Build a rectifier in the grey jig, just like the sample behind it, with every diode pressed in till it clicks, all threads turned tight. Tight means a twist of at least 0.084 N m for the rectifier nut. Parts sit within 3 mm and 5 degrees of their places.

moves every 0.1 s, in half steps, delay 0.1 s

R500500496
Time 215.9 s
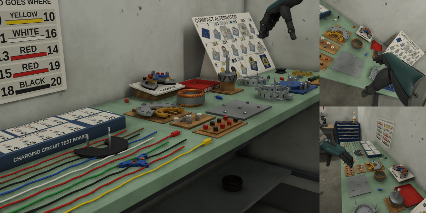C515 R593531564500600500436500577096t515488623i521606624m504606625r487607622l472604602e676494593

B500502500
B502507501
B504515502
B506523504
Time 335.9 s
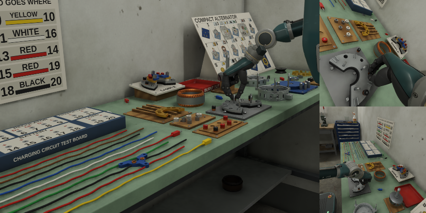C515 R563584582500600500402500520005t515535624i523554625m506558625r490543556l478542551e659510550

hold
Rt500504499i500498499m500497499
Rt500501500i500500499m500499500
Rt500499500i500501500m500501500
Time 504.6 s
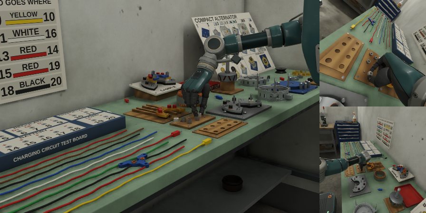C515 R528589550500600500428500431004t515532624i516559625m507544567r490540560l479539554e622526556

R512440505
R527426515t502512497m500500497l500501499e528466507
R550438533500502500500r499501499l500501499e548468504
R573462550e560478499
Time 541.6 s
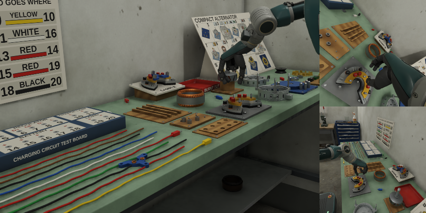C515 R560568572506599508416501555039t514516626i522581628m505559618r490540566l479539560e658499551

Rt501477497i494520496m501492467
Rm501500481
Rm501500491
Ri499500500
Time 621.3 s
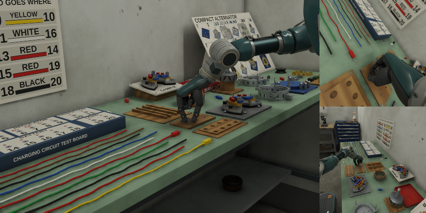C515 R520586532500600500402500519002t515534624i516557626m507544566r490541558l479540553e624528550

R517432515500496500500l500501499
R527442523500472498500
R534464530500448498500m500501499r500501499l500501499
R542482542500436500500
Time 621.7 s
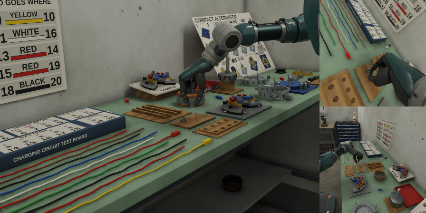C515 R524574536501600500400501505002t515534624i516557626m507544563r490542557l478542551e630519554

R549492548498434500500
R553496551498434500500
R553496551500434500500
R553498549500432500500
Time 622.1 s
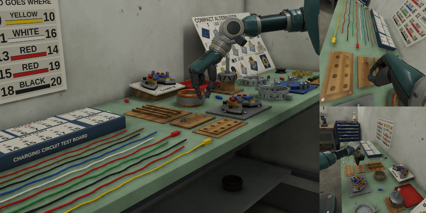C515 R534573546501600500406501465002t515534624i516557626m507545563r490543556l478542551e636515554

R553498549498432500500
R553498549498432500500
R553498551500432500500
R553498551500432500500e464494506
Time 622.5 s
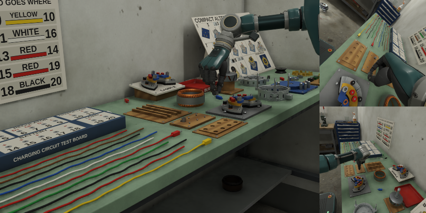C515 R545572557500600500434500425002t515534624i516557626m507545563r490543556l478542551e635515554

R555500551500434500500e462492506
R553500549500434500500e460494504
R550502545502440498500e460496504
R534508530502456498500e468498502
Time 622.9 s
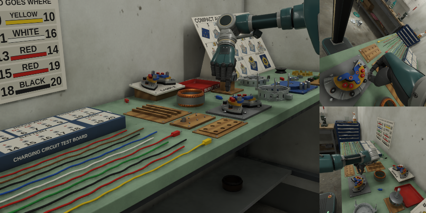C515 R557572570499600499482499402002t515534624i516557626m507545563r490543556l478542551e627513556

R519516515502476498500
R508514504502490498500
hold
hold
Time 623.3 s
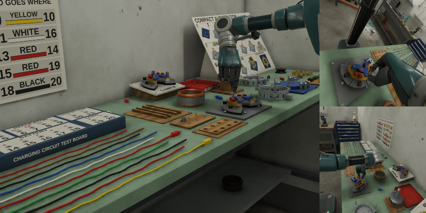C515 R561575574500600500498500400002t515534624i516557626m507545563r490543556l478542551e625514556

hold
R500502498
R498508498
R498510498
R500510496
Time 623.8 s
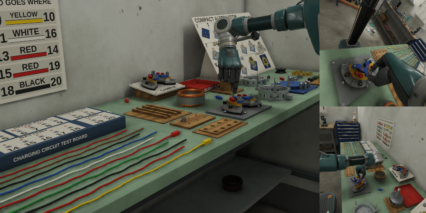C515 R561576574500600500498500400002t515534624i516557626m507545563r490543556l478542551e624514555

R502508496
R502506496
R500504498
hold
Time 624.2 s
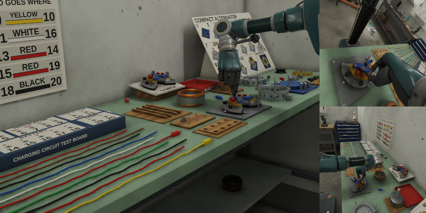C515 R561578574500600500498500400002t515534624i516557626m507545563r490543556l478542551e624515555

hold
R500500498500524500500
R500498498502554500500
R500500498502586500500
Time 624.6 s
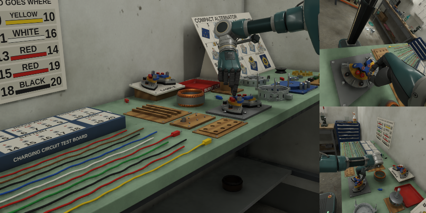C515 R561578574500600500492500400002t515534624i516557626m507545563r490543556l478542551e625515555

R500500498502608500500e598488491
R500500500500620500500
R500500500500620502500
R500498500502604502500
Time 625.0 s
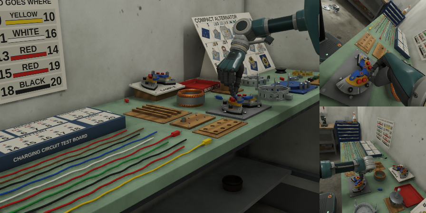C515 R561578574501600500420501439002t515534624i516557626m507545563r490543556l478542551e649512552

R500500500502586502500
R500500500500578500500
R500500498500574500500
R502500498500568500500
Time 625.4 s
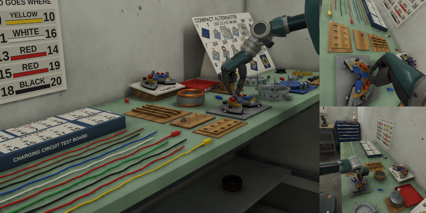C515 R561578575501600500400501499002t515534624i516557626m507545563r490543556l478542551e659507549

R502500498500566500500
R500500498502566500500t503512496i502489496e510510493
R500500498502572500500e504530492
R502500498502580500500e494544492
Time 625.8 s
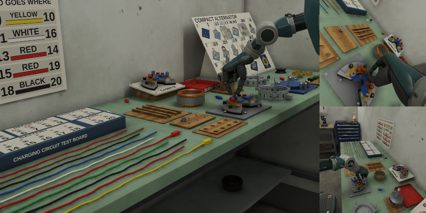C515 R561578575501600500408501540002t515534624i516557626m507545563r490543556l478542551e661507548

R502500498502586500500
R500500498502600500500
R500498498500610500500
R502498498500604500500
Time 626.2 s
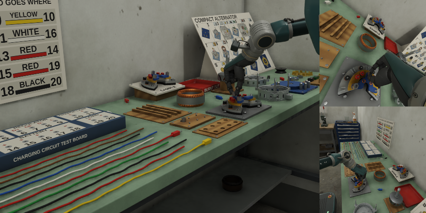C515 R561578575500600500450500586002t515534624i516557626m507545563r490543556l478542551e656517548

R502498498502584498500
R500498498502550498500
R500498498500522498500
hold
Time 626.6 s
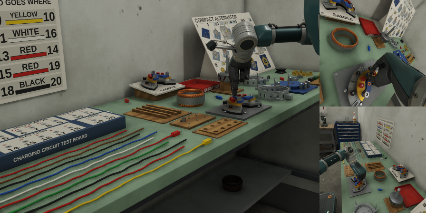C515 R562578575499600501508499600002t515534624i516557625m507545563r490543556l478542551e644527548

hold
R500498496500498498500t502509498i501492498
R500498494500492498500t500502499i500498499
R500496494500474500500t500499500i500501500
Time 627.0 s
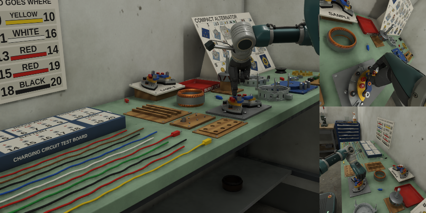C515 R562578575500600500508500600003t515534624i516557626m507545563r490543556l478542551e643527548

R500496496500454500500t500498500
R500496496500422500500t500498500i500501500
R500498496498398500500t500497500i500502500
R502496496498396502500t500496500i500503499e568432495
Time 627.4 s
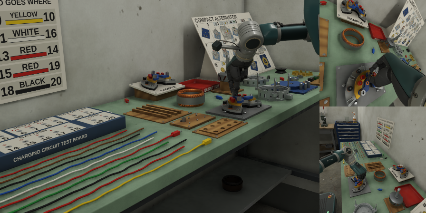C515 R561578575501600500475500597006t515532624i516559626m507545563r490543556l478542551e651522548

R502496496498406502500t500498500i500502499
R500496498498414502500t500501500e528454499
R498498498500422502500t500501500
R500498500500428502500m500500501
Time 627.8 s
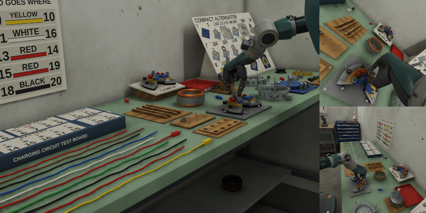C515 R562577574501600500414501551010t515530624i516563625m507545563r490543556l478542551e662509547

R502498500500430502500i499501500m500501503r500498503l500499501
R500498500500430502500m500498506r500498506l500498503
R498498498500428500500i499501500m500498508r500498505l501498506
R498496496500426500500l501499503
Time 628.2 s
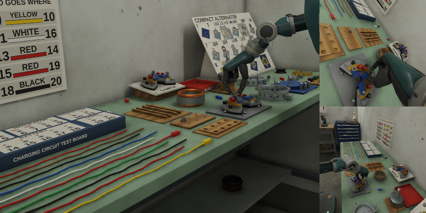C515 R562577575501600500400501509010t515530624i515564625m507545566r490541559l478541552e661509548

R498498494498418500500m499501504r500500502l501498503
R498498496498402500500m499500502r500500502l501499503
R498498496500388502500m500500502r500500502
R500500496500380502500m500500502r500500502e391524522
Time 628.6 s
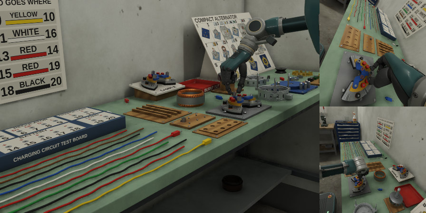C515 R562577575501600500413501450009t515530624i515564625m506544572r490540563l479539557e650515550

R500500496500384500500r500500502l500500501
R500498496500398498500r500500502l500500501e397494515
R502500496500422498500t500504500i501496500l500500501
R502500498502454498500i501495500
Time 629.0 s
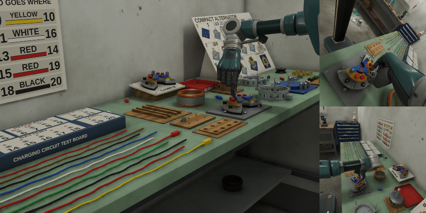C515 R561577574499600500484499401009t515530624i515564625m506544574r490540565l479539559e626517555

R504502498502480498500t500504500
Rt500504500i500495500
Ri500499500
Rt500499500
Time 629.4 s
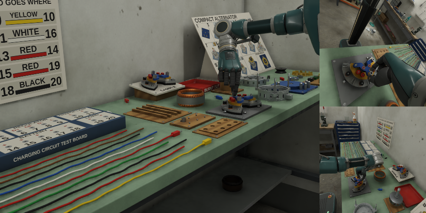C515 R561578574500600500498500400003t515534624i516560626m506544574r490540566l479539559e624517555

Rt501504499i501494498m500500499r500500499
R500500496500510500500t501508497i502490496m500500497r500500497l500500498
R500500496500532500500t501511497i502488496l501500497
R500500496500562500500m500500497r500500497
